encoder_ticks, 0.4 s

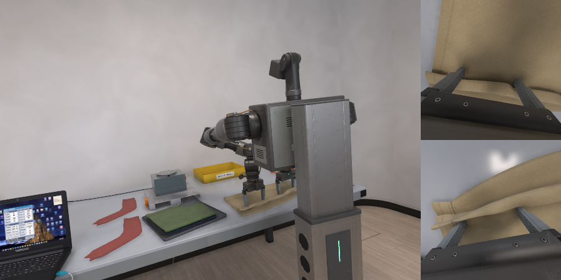R joints 80 17 -112 113 -70 -19 -12, 395 -125 22, 0 0 -100, -28 96 0, 110. L joints 82 9 -120 124 -67 -24 38, 326 109 22, 0 0 -100, 27 -96 0, 110. Torso joints 760. Base. Camera -901 597 545, 97 -22 -12, -23 -97 -11
2957,2240,770,3331,1253,1837,1916,110,2979,2152,680,3454,1285,1777,2475,110,760,0,0,2048

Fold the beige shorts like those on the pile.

2952,2246,764,3385,1241,1812,1962,110,2970,2122,676,3486,1266,1758,2541,110,760,0,0,2048
